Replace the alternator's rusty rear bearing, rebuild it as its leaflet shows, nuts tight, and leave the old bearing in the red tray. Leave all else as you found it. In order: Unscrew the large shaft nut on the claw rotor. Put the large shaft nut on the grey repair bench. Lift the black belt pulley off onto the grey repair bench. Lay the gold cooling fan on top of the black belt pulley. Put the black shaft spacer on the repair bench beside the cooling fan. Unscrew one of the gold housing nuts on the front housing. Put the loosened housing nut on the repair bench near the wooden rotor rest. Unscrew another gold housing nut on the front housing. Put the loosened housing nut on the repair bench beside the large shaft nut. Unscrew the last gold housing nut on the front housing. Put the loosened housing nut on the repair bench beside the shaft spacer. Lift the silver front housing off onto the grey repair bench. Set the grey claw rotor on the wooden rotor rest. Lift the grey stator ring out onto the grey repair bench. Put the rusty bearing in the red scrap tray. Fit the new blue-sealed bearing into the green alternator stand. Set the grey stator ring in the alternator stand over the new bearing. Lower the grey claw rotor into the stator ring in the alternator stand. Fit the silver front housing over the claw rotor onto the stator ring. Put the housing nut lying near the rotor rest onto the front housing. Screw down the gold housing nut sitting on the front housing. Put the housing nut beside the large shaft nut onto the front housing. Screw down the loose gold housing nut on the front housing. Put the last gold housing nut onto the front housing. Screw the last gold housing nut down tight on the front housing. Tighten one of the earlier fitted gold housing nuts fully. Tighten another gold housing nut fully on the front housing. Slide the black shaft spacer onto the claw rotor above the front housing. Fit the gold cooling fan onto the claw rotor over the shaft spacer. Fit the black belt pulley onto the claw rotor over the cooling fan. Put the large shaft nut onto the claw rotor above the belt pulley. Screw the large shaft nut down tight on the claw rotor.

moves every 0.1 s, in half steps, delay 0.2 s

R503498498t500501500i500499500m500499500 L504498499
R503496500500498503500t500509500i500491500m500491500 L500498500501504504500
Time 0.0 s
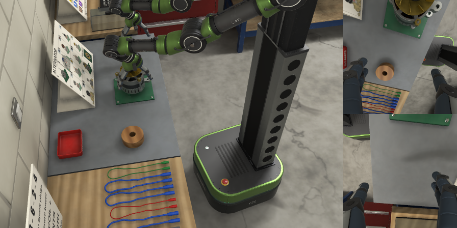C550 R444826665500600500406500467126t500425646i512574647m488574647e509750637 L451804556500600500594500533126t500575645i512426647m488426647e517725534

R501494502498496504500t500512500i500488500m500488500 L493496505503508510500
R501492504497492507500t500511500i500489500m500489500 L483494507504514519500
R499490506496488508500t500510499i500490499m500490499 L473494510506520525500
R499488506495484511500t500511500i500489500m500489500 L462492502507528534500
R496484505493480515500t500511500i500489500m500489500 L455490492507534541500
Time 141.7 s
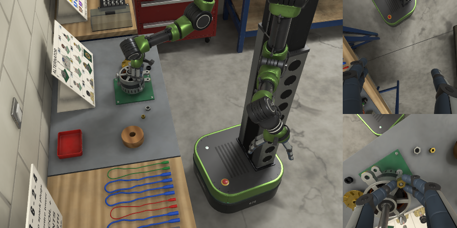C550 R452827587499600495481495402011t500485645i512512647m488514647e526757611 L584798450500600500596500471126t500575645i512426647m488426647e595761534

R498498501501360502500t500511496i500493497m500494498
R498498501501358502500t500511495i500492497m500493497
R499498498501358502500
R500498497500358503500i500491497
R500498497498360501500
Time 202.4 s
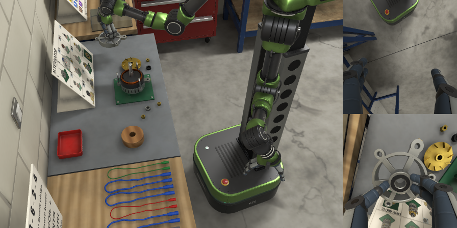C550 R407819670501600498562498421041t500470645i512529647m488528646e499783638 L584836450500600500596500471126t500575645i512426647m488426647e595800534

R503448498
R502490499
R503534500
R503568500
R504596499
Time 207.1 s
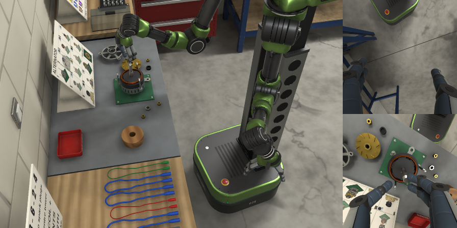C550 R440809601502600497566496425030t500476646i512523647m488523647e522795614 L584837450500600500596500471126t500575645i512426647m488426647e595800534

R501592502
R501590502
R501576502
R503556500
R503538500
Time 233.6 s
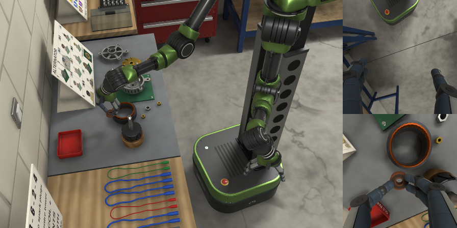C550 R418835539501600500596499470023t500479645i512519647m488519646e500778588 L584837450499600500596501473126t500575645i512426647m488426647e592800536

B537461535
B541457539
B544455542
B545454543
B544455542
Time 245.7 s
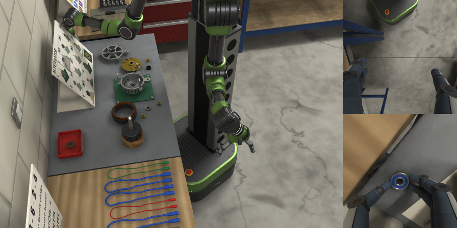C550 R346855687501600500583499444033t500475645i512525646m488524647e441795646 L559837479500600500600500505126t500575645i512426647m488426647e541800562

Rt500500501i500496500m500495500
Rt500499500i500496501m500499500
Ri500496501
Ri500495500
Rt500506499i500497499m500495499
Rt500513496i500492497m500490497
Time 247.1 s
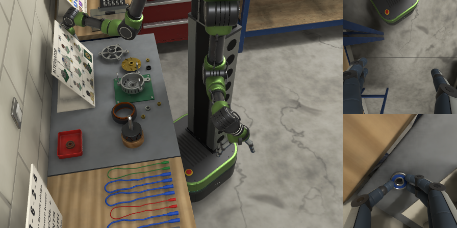C550 R347854687501600500583499444022t500480645i512519647m488519647e441795646 L559836479500600500600500505126t500575645i512426647m488426647e541800562

R503480500
R503466500
R503446500t500514495m500488496
R503420500t500516494i500488495m500486495
R503396500t500518493i500487495m500485495
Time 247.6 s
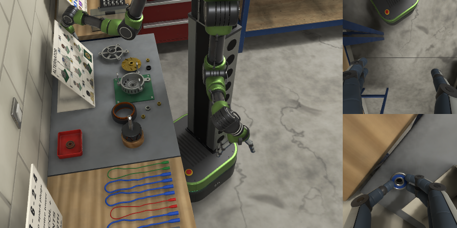C550 R346849687501600500583499444022t500480645i512519647m488519647e441795646 L559836479500600500600500505126t500575645i512426647m488426647e541800562

R503382500500502500500t500519492i500486494m500484494
R502376499500506500500
R511380495
R526392484
R551406469
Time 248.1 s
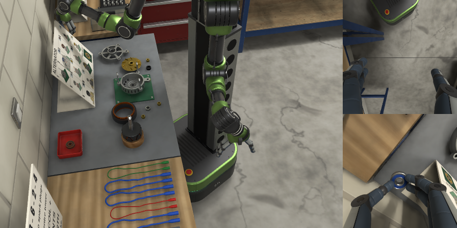C550 R347826687500600500582500442022t500480645i512519647m488519647e438794647 L559836479500600500600500505126t500575645i512426647m488426647e541800562

R573418451499498498500
R590432434
R598442421
R598454411499494498500
R594460404499488498500
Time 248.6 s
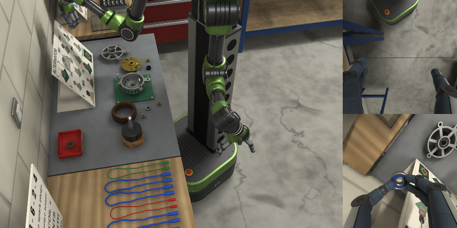C550 R361809677501600500582500443022t500480645i512520647m488519647e445797643 L559836479500600500600500505126t500575645i512426647m488426647e541800562

R585466395499484498500
R578472388499482498500
R568478381499482498500
R557482376500484500500
R542486369498488501500
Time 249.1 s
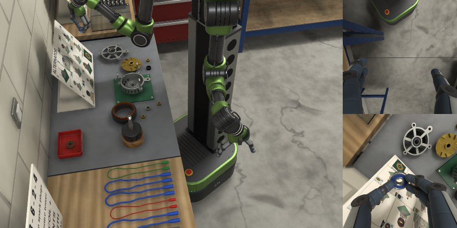C550 R378802654501600500588499452022t500480645i512520647m488519647e459801636 L559837479500600500600500505126t500575645i512426647m488426647e541800562

R530490366497490500500
R516494364497490500500
R505498362499490498500
R493504363499492498500
R483510365499492498500
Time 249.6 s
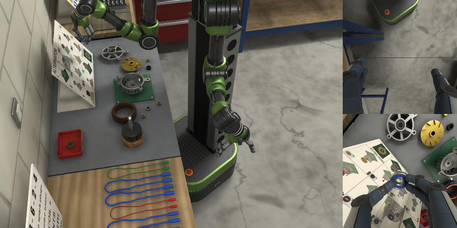C550 R384800626501600500591499459022t500480645i512520647m488519647e463801632 L559837479500600500600500505126t500575645i512426647m488426647e541800562

R477516374497492500500
R475520388498494501500
R479524415498496501500
R485526444
R491522470498498501500
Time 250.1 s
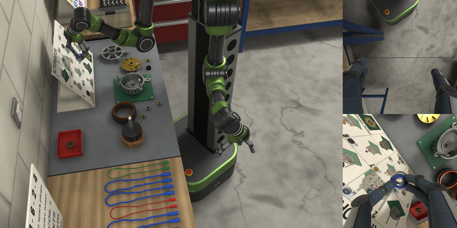C550 R380804600501600500593499464022t500480645i512520647m488519647e456800626 L559837479500600500600500505126t500575645i512426647m488426647e541800562

hold
hold
hold
hold
hold
hold
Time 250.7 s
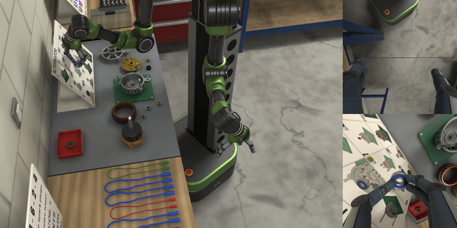C550 R378807596501600500593499464022t500480645i512520647m488519647e456800625 L559837479500600500600500505126t500575645i512426647m488426647e541800562

R501500502
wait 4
B495504500
B486511500
B475519499
B466526499
B459532500
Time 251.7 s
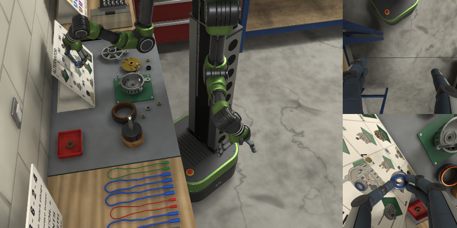C550 R382808597501600500593499464022t500480645i512519647m488519647e464800626 L563836479501600500600499505126t500575645i512426647m488426647e548800562

B454536500
B451538499
R497500500 B450538499
B452537499
B456534499
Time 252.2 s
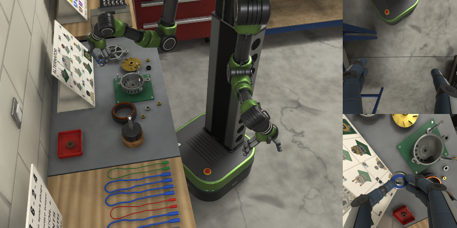C550 R414807598501600500593499464022t500480645i512520647m488519647e495800626 L594837480500600500600500505126t500575645i512426647m488426647e580800563

B461529499
B468524500
B478517500
B488510500
hold
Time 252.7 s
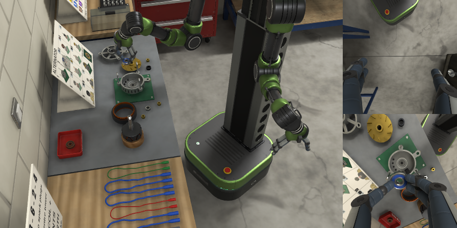C550 R441806599500600500593500464022t500480645i512520647m488519647e520800627 L621837480499600500600501505126t500575645i512426647m488426647e604800563

hold
hold
hold
R507496503500500500500
hold
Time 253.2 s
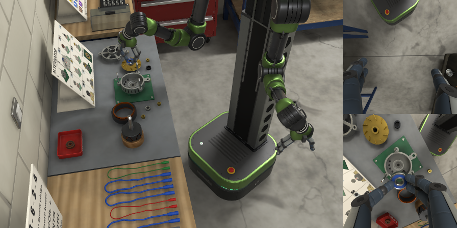C550 R442807599501600500593499464022t500480645i512519647m488519647e521800627 L622837480500600500600500505126t500575645i512426647m488426647e605800563

hold
hold
hold
R500510503
R500520503
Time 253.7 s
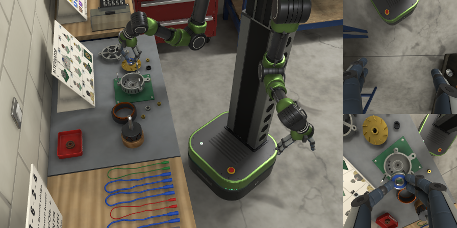C550 R443807599501600500593499464022t500480645i512520647m488519647e521800627 L623837480500600500600500505126t500575645i512426647m488426647e605800563

R500540503
R498558504
R495580503
R493596505
R495606503
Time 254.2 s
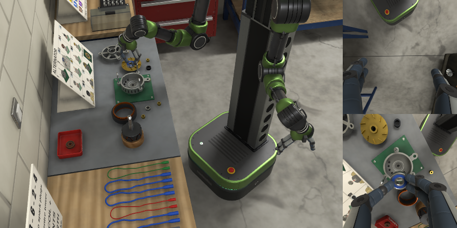C550 R442814599501600500593499464022t500480645i512520647m488519647e525800629 L623837480500600500600500505126t500575645i512426647m488426647e605800563

R498608504498502501500
R500598503
R501582502
R501562502
R501542502
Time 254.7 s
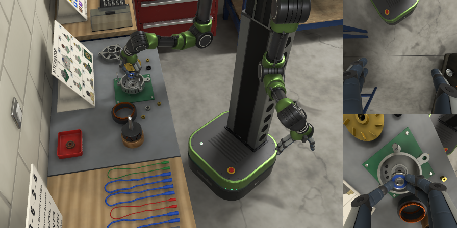C550 R441836600501600499593499463022t500480645i512519647m488519647e531801633 L623837480500600500600500505126t500575645i512426647m488426647e605800563

R501524502
hold
hold
hold
hold
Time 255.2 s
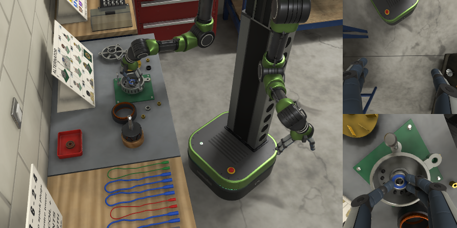C550 R441844600501600499593499463022t500480645i512520647m488519647e532801633 L623837480500600500600500505126t500575645i512426647m488426647e605800563

R503500500
R504502499
R504504499
R503506500
R501506502
R501506502
R501506502
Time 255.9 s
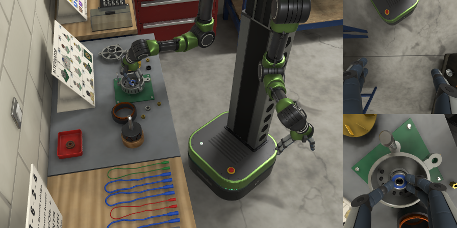C550 R441845599501600499593499463022t500480645i512520647m488519647e533801634 L623837480500600500600500505126t500575645i512426647m488426647e605800563

R501506502
hold
hold
Rt500518493i500486495
Rt500511495i500492496m500491496
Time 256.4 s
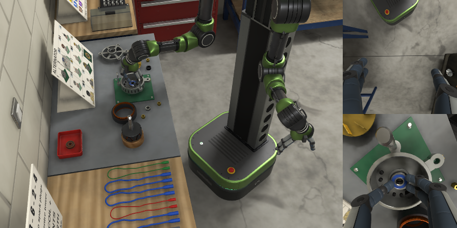C550 R441846599501600499593499463022t500480645i512520647m488519647e533801634 L623837480500600500600500505126t500575645i512426647m488426647e605800563

R501502502502502499500t500498499i500503499m500502499
Rt500489501i500510500m500511500
Rt500487501i500512500m500512500
Rt500486502
Rt500494500i500504500
Rt500499500m500501500
R502492499t500493500i500508500m500508500
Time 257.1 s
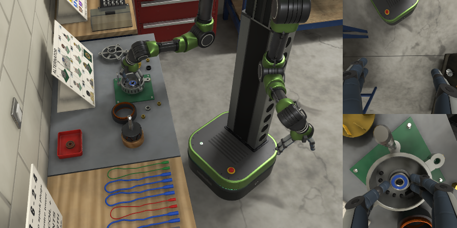C550 R441846599501600500593499462047t500467646i512531646m488531646e532801633 L623837480500600500600500505126t500575645i512426647m488426647e605800563

R502480499t500485500i500517500m500516500
R500460500t500477500i500524500m500524500
R501436502t500474500i500527500m500527500
R502412499498500501500t500473500i500529500m500533499
R500390493t500476498i500523499m500528497
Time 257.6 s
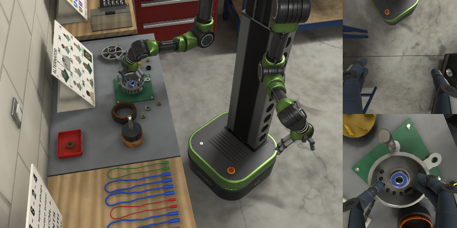C550 R441842599501600500593499462078t500451646i512547647m488546647e531801633 L623837480500600500600500505126t500575645i512426647m488426647e605800563

R496380481500502500500t500487499m500513498
R493382463t500496500i500503500m500501500
R489402444500506500500
R486434422500508500500t500501500m500498501
R483474407500510500500i500499500
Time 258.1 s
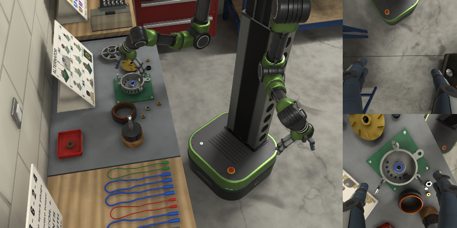C550 R440819595500600500592499461126t500424645i512575646m488576646e522800627 L623837480500600500600500505126t500575645i512426647m488426647e605800563

R479514395499510498500
R479544390499512498500
R479568395500512500500
R481582401500510500500
R482592410498508501500
